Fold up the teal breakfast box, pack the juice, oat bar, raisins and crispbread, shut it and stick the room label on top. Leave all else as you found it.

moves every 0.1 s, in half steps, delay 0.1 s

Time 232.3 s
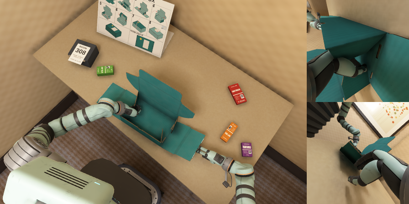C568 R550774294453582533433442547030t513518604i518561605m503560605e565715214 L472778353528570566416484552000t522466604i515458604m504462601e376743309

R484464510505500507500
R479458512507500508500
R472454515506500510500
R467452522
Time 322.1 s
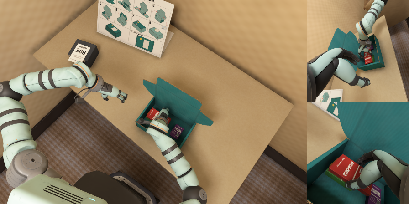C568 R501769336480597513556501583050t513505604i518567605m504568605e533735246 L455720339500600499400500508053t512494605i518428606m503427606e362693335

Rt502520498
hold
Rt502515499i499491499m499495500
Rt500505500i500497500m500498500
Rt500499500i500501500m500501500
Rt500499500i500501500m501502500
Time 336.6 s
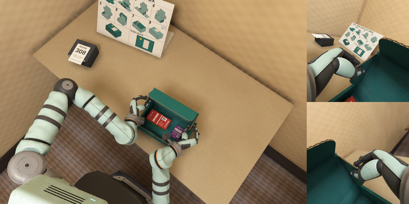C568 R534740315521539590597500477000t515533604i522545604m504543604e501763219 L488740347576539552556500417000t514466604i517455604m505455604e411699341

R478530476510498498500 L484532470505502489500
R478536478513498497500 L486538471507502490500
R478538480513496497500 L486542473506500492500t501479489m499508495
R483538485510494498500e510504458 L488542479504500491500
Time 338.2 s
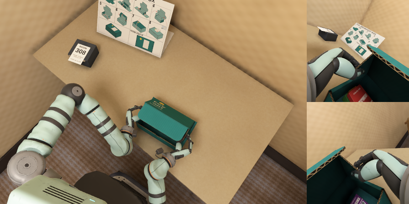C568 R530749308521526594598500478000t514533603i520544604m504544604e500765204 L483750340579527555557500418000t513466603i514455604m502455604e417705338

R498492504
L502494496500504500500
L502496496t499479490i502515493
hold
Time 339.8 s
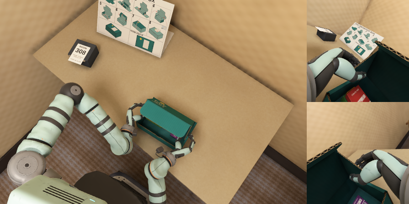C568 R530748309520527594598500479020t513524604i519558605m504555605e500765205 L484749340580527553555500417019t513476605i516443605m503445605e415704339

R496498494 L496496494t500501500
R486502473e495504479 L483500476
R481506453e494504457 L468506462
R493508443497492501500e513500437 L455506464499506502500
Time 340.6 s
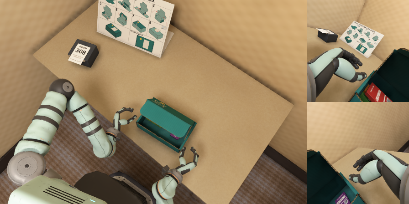C568 R534752293504532595600500496020t513523605i518556606m504556605e510763185 L468751336585532542544501410020t512477605i518445606m503445605e407701341

R514496489 L481500506
L496498500500500500500
hold
hold
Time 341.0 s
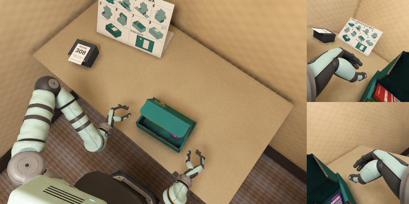C568 R537752291496534594600500504020t513523605i518556606m504556605e520758178 L464752338587535536538500407020t512477605i518445606m503445605e395698343

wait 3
L496498498
R498496499
L498496499
hold
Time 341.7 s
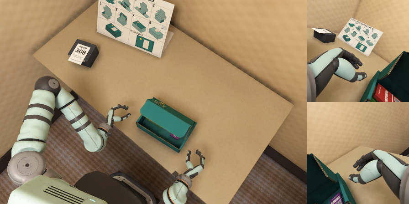C568 R537752291496534594600500504020t513523605i518556606m504556605e520758178 L464752338587534536538500408020t512477605i518445606m503445605e394698343

hold
R514456507494470499500t500495500i500504500m500505500e590450493
R526414515487440496500t500490500i500510500m500510500e675384493
R524400523479432492500t500485500i500515500m500515500e690332509
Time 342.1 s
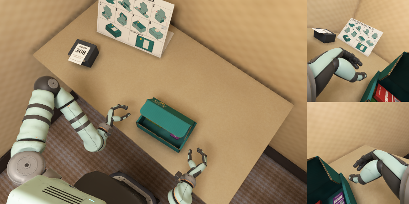C568 R539746292482537591598500519025t513521605i518558606m503558605e528754178 L464752338587534536538500408020t512477605i518445606m503445605e394697343

R517398533473434487500t500486500i500514500m500514500e664302534
R506400547466440479500m500509500e625298564
R492406556462448472500
R464426565462456468500
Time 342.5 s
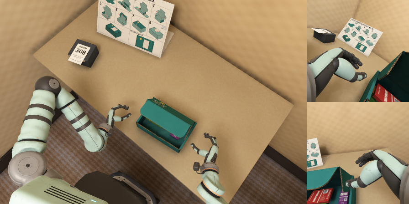C568 R540726301451559564579498561054t513506605i518573606m503573605e563716185 L464752338587535536538500408020t512477605i518445606m503445605e394697343

R431450571463460466500
R410474569469466467500
R403494561476474468500
R411510550482484473500
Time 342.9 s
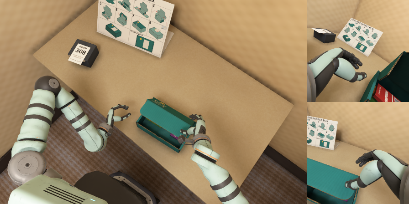C568 R525719315455583532559500581056t513505605i518574606m503574605e567699214 L464752338587535536538500408020t512477605i518445606m503445605e394698343

R423518538487494480500
R453512519494498490500
R485500504499500497500
R499496497
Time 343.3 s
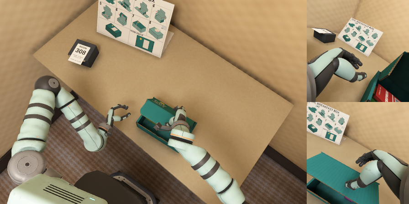C568 R512723322465591523554500584056t513505605i518574606m503574605e561697234 L464752338587534536538500408020t512477605i518445606m503445605e394697343

hold
hold
hold
R488514501507500495500
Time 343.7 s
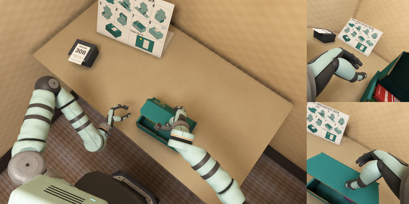C568 R512723322464591523554500584056t513505605i518574606m503574605e561697234 L464752338587535536538500408020t512477605i518445606m503445605e394697343

R479530501513500491500
R483532498512500493500
R493530496507500495500
R499532497506500496500
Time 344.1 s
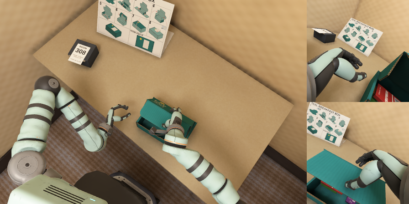C568 R510729323469590530554491584056t513505605i518574606m503574605e560702235 L464752338587534536538500408020t512477605i518445606m503445605e394697343

R499536497506500496500t499500499
R500536500507500495500
R503534504510500494500t499503500m500499500
R503530504510500494500t500508501i499497500m500497500
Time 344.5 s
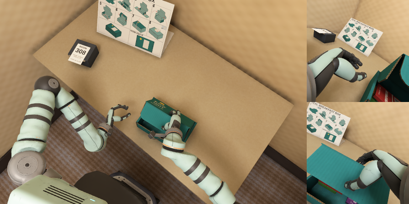C568 R510737323472590534554485583058t513503604i518574606m503574605e559709233 L464752338587534536538500408020t512477605i518445606m503445605e394697343

R500528500512500493500t500510501i499496500m500496500
R495528491519502489500t499506500i500498500m500497500
R490530484523502485500m500498500
R487532480527500482500t499501500i500502500m500499500
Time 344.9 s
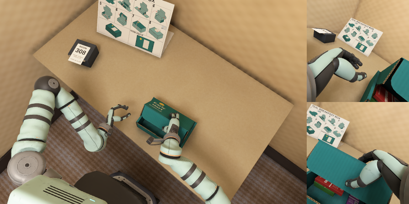C568 R510743322479587544552472580052t514507605i518571606m504573605e558717230 L464752338587534536538500408020t512477605i518445606m503445605e394697343

R487532480529500483500t499500500e486548471
R490530484526500484500t499499500i500503500m499500500
R491528487523500485500t499499500
R491526487520500487500t499499500
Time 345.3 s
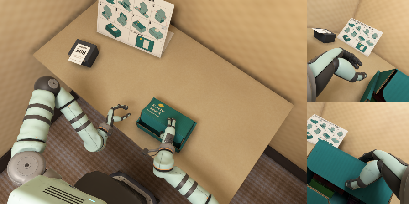C568 R508749319489579561547450573055t514506605i518574606m503573605e555727223 L464752338587534536538500408020t512477605i518445606m503445605e394697343

R493522488516500490500m500499500
R494516490512500493500t499503500i500498500m501497500
R495512491509500495500t499506500i500497500
R496508494i500497500m500496500
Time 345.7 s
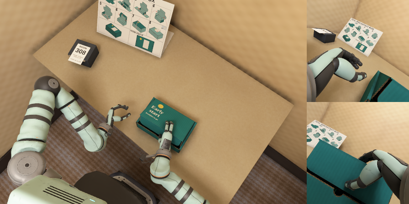C568 R506753317494572569543440567057t514505604i518574606m503574605e552733219 L464752338587535536538500408020t512477605i518445606m503445605e394697343

Rt499506500i500497500m500495500
hold
Rt499505500i500498500m500495500
R499500497t499503500i500499500m500497500
R494504490490500506500t500501500m500499500
R488508483481500511500t500499500i500501500m500501500
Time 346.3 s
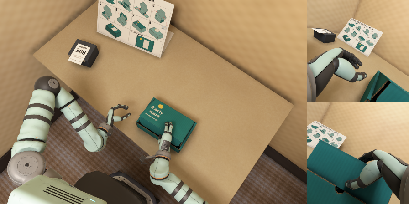C568 R506754316495572570543439566056t513506604i518573606m503575606e551735218 L464752338587534536538500408020t512477605i518445606m503445605e394697343

R488514483481500511500t500499500i500501500e503496504
R490520484487500509500t500497500i500502500m500501500e501498503
R493524488488500507500t500497500i500502500
R495526491488500507500t500497500
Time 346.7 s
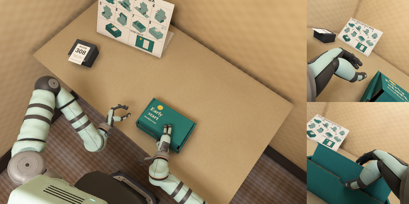C568 R503758313489579561547451573060t513505605i518575606m504580606e551734218 L464752338587534536538500408020t512477605i518445606m503445605e394698343

R496526494490500506500
R497524496493500505500i500499500
R497520496494500504500m499496500
R497516496494500504500m499495500
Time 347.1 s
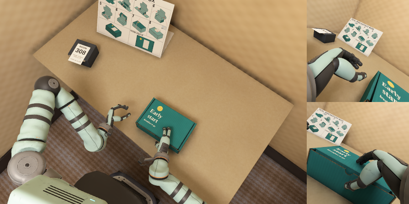C568 R503764312485582555550458576064t513502605i518576606m504581605e551736217 L464752338587534536538500408020t512477605i518445606m503445605e394697343

R499512497
R500514500m499492501
Rm498490501
Rm498488502
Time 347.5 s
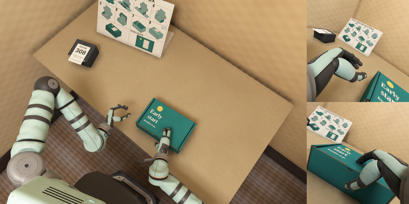C568 R502766311485583554550459577066t513502605i518576606m505585604e550736217 L464752338587534536538500408020t512477605i518445606m503445605e394697343

Rm497487502
Rm497486502
Rt499503500i500499500m498491502 L493498505503500504500t500502500i500497500m500498501
R499500502t499508500i500493500m498489501e505490507 L457494528514500516500t500505500i500495500m500495501
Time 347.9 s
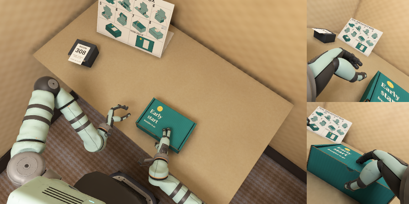C568 R502766311485583554550459576065t513502605i518576606m505584605e550737217 L464752338587535536538500408020t512477605i518445606m503444605e394698343

R499486502t500512500i500490500m499486501e508486511 L421488552525500530500i500495500m500495500
R499468502t500511500i500490500m499487501e511484510 L405486562529500537500
R503452499496498500500t500503500i500496500m499488500e516472512 L400486562531500537500e395464477
R525446508481484488500t500503500i500497500m500493500 L399486559532500538500e385476466
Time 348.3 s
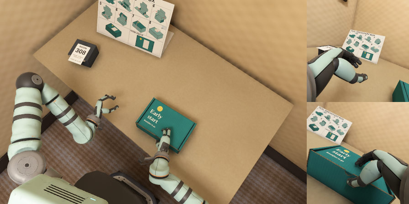C568 R503762312484584552550461577043t513513605i518566606m504572606e551735218 L447751350578546543535526410029t512481605i518440606m503440605e382690342

R550450520463470475500t500502500m500495500 L399488559532500538500e401476460
R565452527457466470500m500495500 L402492563531500537500e415480456
R567452527455466469500t500505499i500495499m500498499 L404498564531498537500
R567454522458462472500t500501500i500499500m500497500 L403504561531498537500e448488465
